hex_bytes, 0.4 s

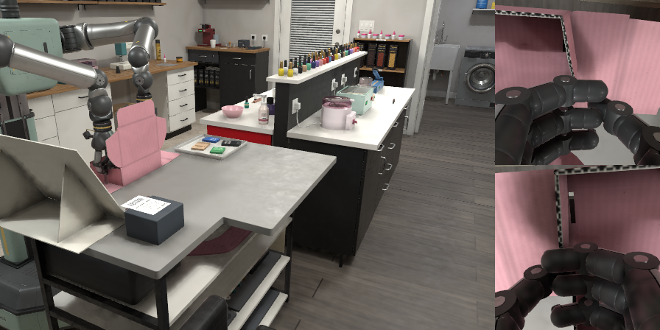R -482 538 1330, 1 100 0, 42 0 91, 0, tips 0 -13 141, 23 -14 121, 0 -11 124, -23 -14 116. L -390 491 1544, 0 100 -3, 44 2 90, 0, tips 0 18 145, 23 12 128, 0 11 127, -23 12 128. Base. Camera 588, 0 36 93, 100 -1 0

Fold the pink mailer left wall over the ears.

80280B7FD800800800FFF8008008008008008008008008008008008008B39717539C97BB7FAA8C8008AD7F880073E80880072E807800733808800800800
